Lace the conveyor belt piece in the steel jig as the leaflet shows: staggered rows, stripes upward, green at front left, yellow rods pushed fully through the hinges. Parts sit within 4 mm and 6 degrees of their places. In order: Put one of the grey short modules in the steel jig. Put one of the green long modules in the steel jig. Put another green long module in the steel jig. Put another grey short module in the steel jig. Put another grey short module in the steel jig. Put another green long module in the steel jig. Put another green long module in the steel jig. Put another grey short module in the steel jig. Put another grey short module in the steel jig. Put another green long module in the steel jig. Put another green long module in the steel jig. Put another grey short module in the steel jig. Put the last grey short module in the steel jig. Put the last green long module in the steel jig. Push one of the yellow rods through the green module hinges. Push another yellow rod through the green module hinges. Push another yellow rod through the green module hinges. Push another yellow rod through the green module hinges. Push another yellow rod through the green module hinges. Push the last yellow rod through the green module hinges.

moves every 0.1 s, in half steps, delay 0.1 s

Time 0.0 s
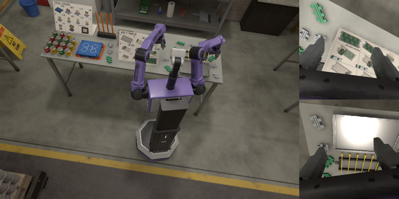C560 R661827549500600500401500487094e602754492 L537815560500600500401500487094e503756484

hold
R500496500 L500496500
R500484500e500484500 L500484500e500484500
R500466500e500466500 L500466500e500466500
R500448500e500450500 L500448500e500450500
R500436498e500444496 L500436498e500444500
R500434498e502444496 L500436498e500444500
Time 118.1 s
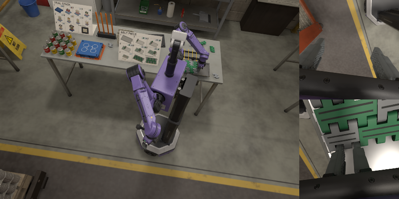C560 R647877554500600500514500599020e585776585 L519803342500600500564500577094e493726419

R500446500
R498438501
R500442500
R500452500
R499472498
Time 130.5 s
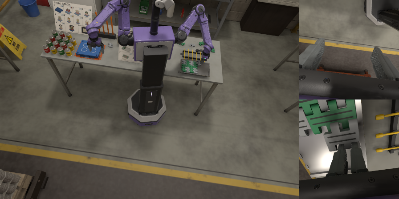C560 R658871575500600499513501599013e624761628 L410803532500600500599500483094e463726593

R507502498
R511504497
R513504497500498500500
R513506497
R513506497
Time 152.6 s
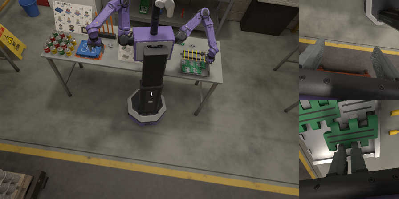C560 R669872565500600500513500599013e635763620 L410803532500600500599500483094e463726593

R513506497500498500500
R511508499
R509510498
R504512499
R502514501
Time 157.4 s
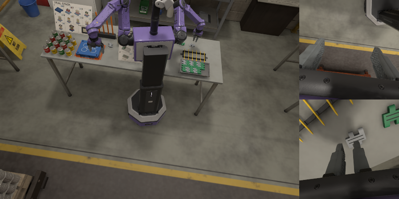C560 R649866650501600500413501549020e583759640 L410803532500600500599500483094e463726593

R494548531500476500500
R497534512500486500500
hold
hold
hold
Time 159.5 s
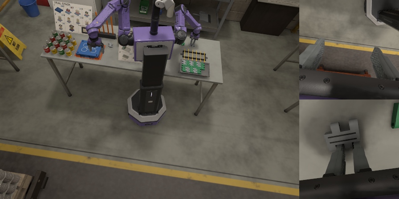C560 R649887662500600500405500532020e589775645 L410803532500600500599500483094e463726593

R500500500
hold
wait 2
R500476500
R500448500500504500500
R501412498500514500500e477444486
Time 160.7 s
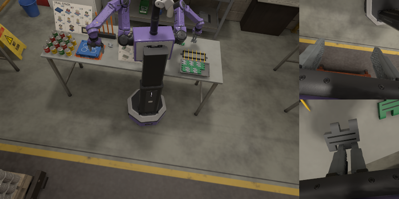C560 R649867656501600501412500548013e584762641 L410803532500600500599500483094e463726593

R519486371500544500500e522470485
R521494365498542499500e534478488
R519498362498540499500e542482488
R519498362498540499500e551488488
R520500361500540500500e561490487
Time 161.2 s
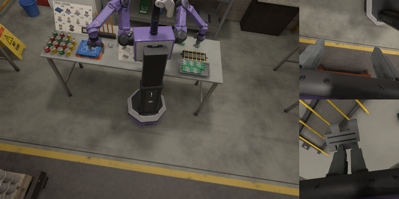C560 R654863627500600501434500575013e591754637 L410803532500600500599500483094e463726593

R520500361500540500500e568494485
R520500361498540499500e575498482
R519500362498540501500e582504480
R519498362498540499500e587508475
R521498363498540499500e593512469
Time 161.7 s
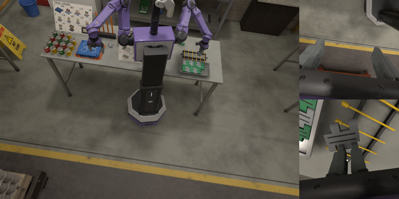C560 R658863601500600501456499590013e604754634 L410803532500600500599500483094e463726593

R520498362498540499500e595516463
R520500362500540500500e599522454
R519502364500542500500e598526449
R520506369498544499500e594530442
R517514378498542499500e588534440
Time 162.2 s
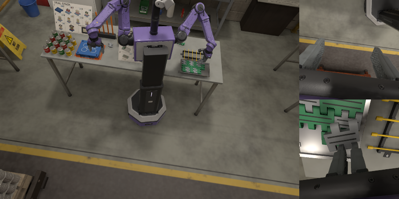C560 R663863569500600501488499599013e629758623 L410803532500600500599500483094e463726593

R515524394498538499500e577536442
R511536426498530499500
R507542456498522499500
R503532480
hold
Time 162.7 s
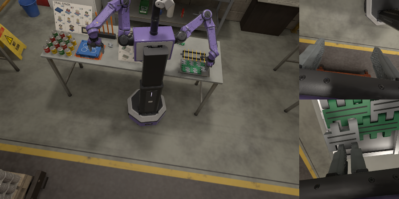C560 R666869551500600500511500599013e640764614 L410803531500600500599500483094e463726593

hold
hold
R500500500
R504502499
R508504500
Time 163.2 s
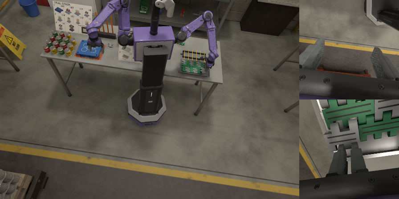C560 R666871550500600500513500599013e642765613 L410803532500600500599500483094e463726593

R513506499
R513506499
R513506499
R511506499
R511508499
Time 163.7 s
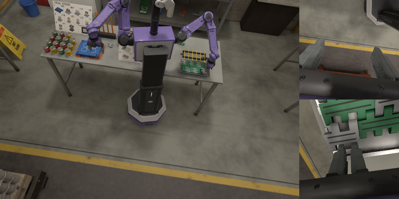C560 R668872550500600500513500599013e643766612 L410803532500600500599500483094e463726593

R507512498
R504514499
R502514501
R501510502
R498506506
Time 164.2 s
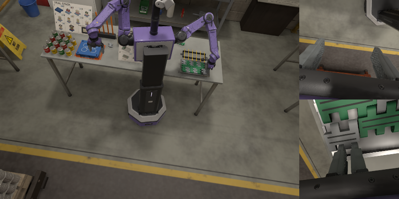C560 R669875550500600500513500599013e644767611 L410803532500600500599500483094e463726593

R495504505
R491502504
R489502503
R487504503
R487504503
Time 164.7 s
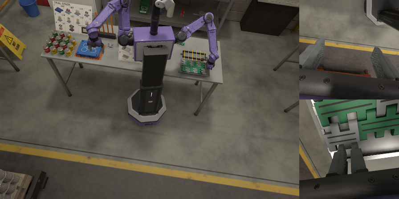C560 R668876551500600500513500599013e644767611 L410803531500600500599500483094e463726593

R487506503
R491506502
R495508503
hold
R499504502
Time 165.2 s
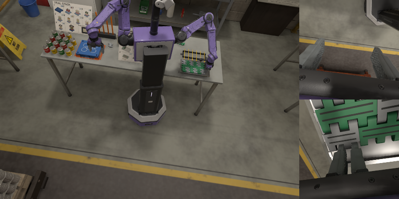C560 R666877551500600500513500599013e644767611 L410803531500600500599500483094e463726593

hold
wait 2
R502500501500502500510
R502500501500502500507
R500500500
hold
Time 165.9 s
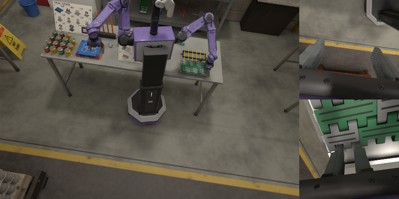C560 R666877551500600500513500599022e644767611 L410803532500600500599500483094e463726593

hold
hold
hold
R500480500
R500458500
R500428500
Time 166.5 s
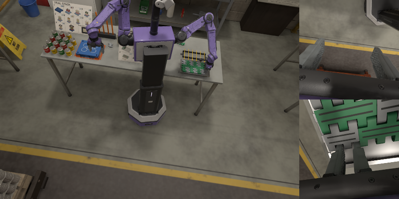C560 R666877551500600500513500599020e644767611 L410803532500600500599500483094e463726593

R499410502502500501500
R499400502e461468531
R498404499
R500420500500500500500
R500442500
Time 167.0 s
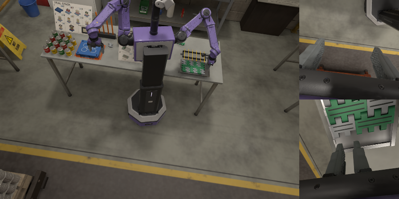C560 R666859551500600500513500599020e637760617 L410803532500600500599500483094e463726593

R500466500
hold
hold
hold
hold
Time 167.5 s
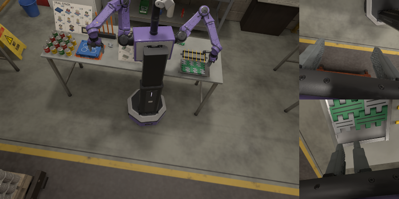C560 R666851551500600500513500599020e634758619 L410803532500600500599500483094e463726593

B496500501
B485500505
B470500511
B456499516
B446499520
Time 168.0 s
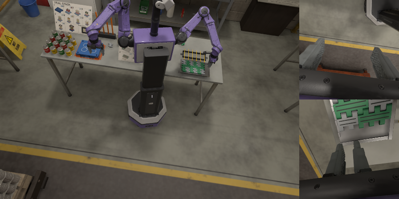C560 R667851546500600500511500599020e633758611 L412803519500600499599500486094e464726581

B441499520
B442499519
B449499518
B460499515
B475500509
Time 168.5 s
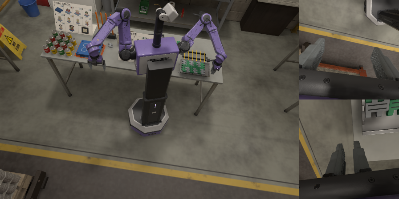C560 R672851527500600501504499600020e633758593 L419803484500600500600500492094e466726553

hold
B498500505
B501500513
B500500523
B500500532
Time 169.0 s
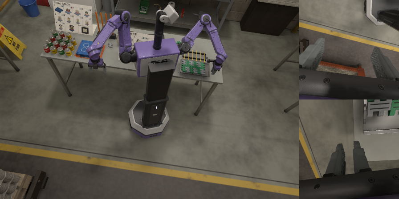C560 R672851529500600500501500600020e632758590 L420803478500600500600500495094e466726545

R500498496 B500500540
L500500496 B500500548
R498500504 B500500555
R499500506 L499500502 B500500562
R499500502500498500500 B500500567
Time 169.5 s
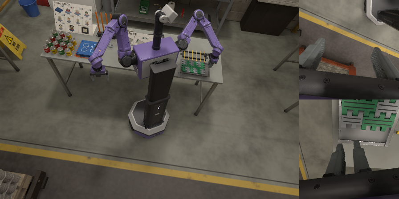C560 R666851554500600500482500598020e614758608 L428803456500600500599500514094e460726531

R500500500 B500500573
L501500496 B500500577
B500500581
R499500501 B500500583
B500500585
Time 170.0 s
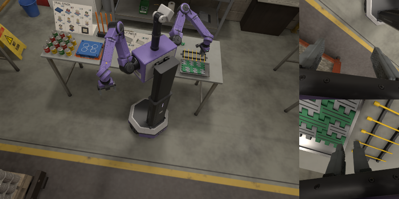C560 R650851585500600500457500590020e590758623 L445803431500600500592500539094e457726514

B500500586
B500500586
B500500585
B500500583
B500500580
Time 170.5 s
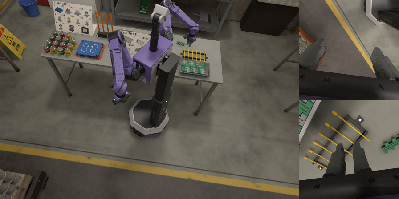C560 R621851617500600500432500573020e552758634 L473803407500600500576500565094e459726490

B500500576
B500500571
B500500566
B500500560
R502500500 B500500553
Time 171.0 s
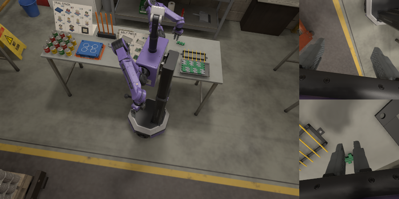C560 R589851636500600500415500553020e518758634 L501803395500600500557500582094e467726470

B500500546
L498500500 B500500538
R502500500 B500500530
B500500521
B500500512
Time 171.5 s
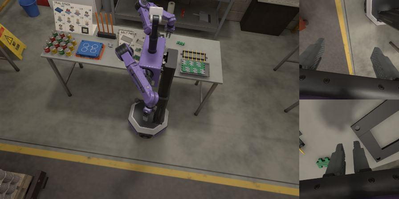C560 R570851643500600500408500539020e497758630 L519803391500600500543500590094e474726459

R502500500500502500500 L498500502
hold
hold
L500500500
hold
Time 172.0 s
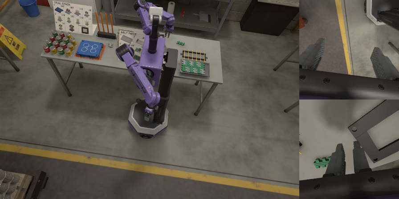C560 R569851643500600500408500540020e496758630 L519803391500600500543500590094e475726459

hold
R476498502500504500500
R450496509502508498500
R416492513502514498500
R392490516502518498500e419478427
R374488518502520498500e413480413
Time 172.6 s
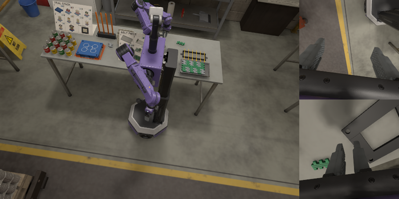C560 R560851645501600501410500544020e491756625 L519803391500600500543500590094e474726459

R368488520504522498500e414484403
R366488520504522498500e422486397
R366488522504522498500e432492397
R366488520502522498500e442496399
R364488522502522498500e452500403
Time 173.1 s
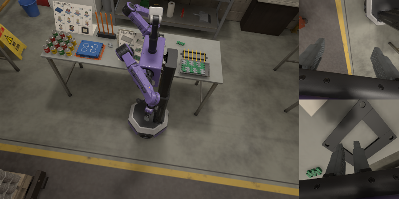C560 R533848649504600503419501558020e473753605 L519803391500600500543500590094e474726459

R364488520502522498500e462504411
R364488522504522498500e469508419
R364488522504522500500e475510428
R364488522504522500500e479512438
R364488520502522500500e483514448
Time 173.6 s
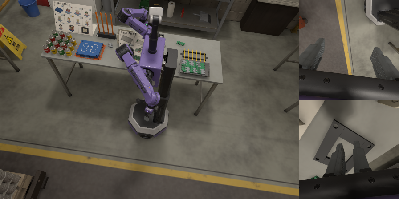C560 R504846653507600505429501571020e464754586 L519803391500600500543500590094e475726459

R364488520502522498500e485516456
R364488516504522498500e487518464
R364488512504524498500e487520468
R364490504504526498500e488520472
R366490498504526498500e490518478
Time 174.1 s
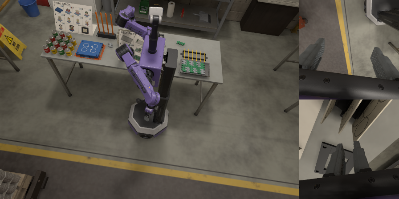C560 R476843657510599506442501582020e461758576 L519803391500600500543500590094e475726459

R366492488504524498500e490520478
R368492478504524498500e490522480
R371494464502522498500e492520476
R375496450502522498500
R381502436502522498500
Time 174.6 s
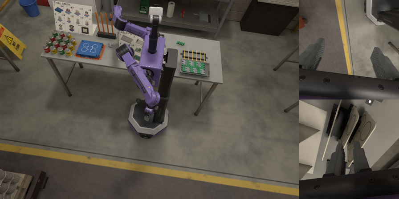C560 R448841653514599506457500591020e459762571 L519803391500600500543500590094e475726459

R389508428502524496500 L500500500
R397528424502526496500e496512486
R407552430502528496500e494514504
R425582441500528496500
R445604457500528496500
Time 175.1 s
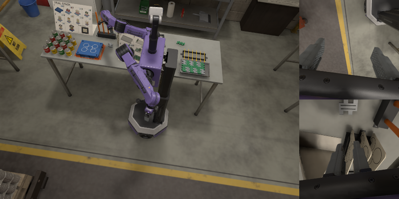C560 R424849636518598505477500597020e457766568 L519803391500600500543500590094e474726459

R470618475500526496500
R486618488500524498500
R496600496502518498500
R502576500500512500500
R502544500500506500500
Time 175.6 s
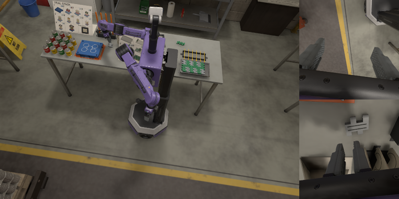C560 R419870633522598502492500600020e454777573 L519803391500600500543500590094e474726459

hold
R500506500
hold
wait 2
R512512502e498512492
R524526502e498514490
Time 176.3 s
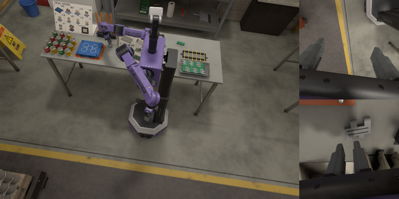C560 R420874633522598501493500600020e454781574 L519803391500600500543500590094e474726459

R530538502
R528540504
R520538504
R512536502
R506534500
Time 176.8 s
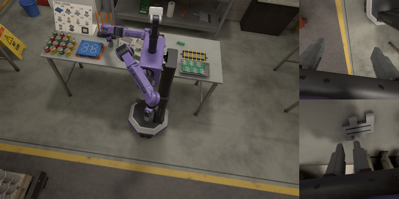C560 R425881633522598501494500600020e453784573 L519803391500600500543500590094e474726459

R502530500
R500520500
R500510500
hold
hold
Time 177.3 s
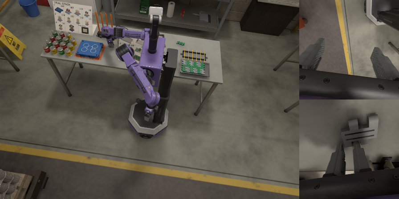C560 R425886634522598501493500600020e453787575 L519803391500600500543500590094e474726459

hold
R500500500502502500480
hold
hold
hold
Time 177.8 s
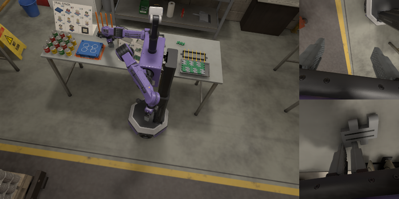C560 R425886634522598502494499600013e453787574 L519803391500600500543500590094e474726459

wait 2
R500474500
R500448500
R498412500e506444480
R500388498e508436478
R500370498e514426474
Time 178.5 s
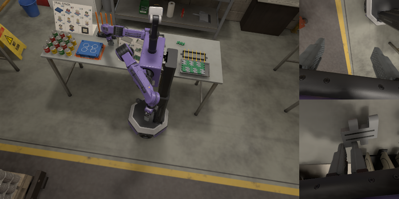C560 R425877634521598502494499600013e454782573 L519803391500600500543500590094e474726459

R500362500e518422480
R502362502498500498500e520426484
R506362502e524428486
R516362506e526430488
R530368509
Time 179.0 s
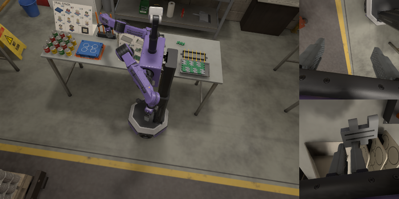C560 R426846634522598502494500600013e458764567 L519803391500600500543500590094e474726459

R556388519e536424497
R585414531e538430501
R605448546e530446509
R613474564e520466522
R601488584e509482546
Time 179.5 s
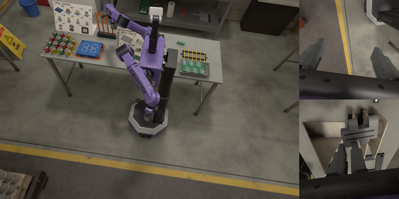C560 R440829639521598501494500600013e464752567 L519803391500600500543500590094e474726459

R586492603e505494570
R562490613e503504588
R546492615e506510594
R530492598e505512580
R521494574
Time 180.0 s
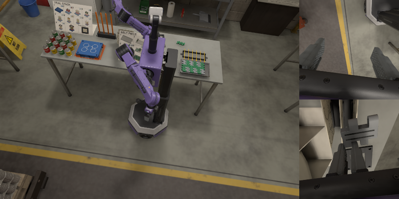C560 R455827661522598500494501600013e466750581 L519803391500600500543500590094e474726459

R511494542
R504496518
R500498504
hold
hold
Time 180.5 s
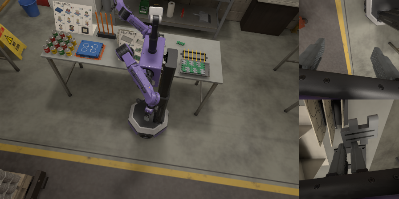C560 R458826668522598501494500600013e467751589 L519803391500600500543500590094e474726459

hold
B503500497
B510500488
B521500474
R496502502500500500500 B532499459
L488498505 B541498447
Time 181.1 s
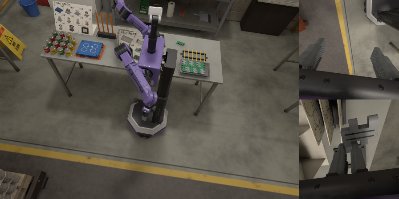C560 R460825671522598501497500600013e465751592 L513803392499600500546500589094e469726462

R495506506 B549497437
R499504506 L495498505 B556497431
R503502504 B560496426
L498500502 B562496423
B561495423
